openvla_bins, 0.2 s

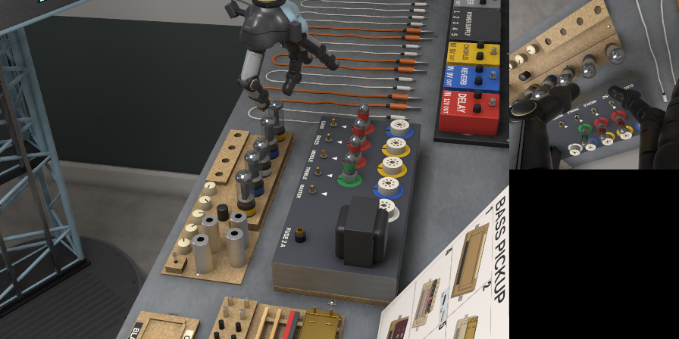R 38 -141 1400, 7 80 59, 71 -46 54, 40, tips 0 -33 176, 30 118 162, 0 31 178, -30 124 158. Camera 867, -7 -80 -59

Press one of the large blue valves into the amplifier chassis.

119 137 134 129 142 138 68 128 128 128 128 128 128 128 128 128 128 129 127
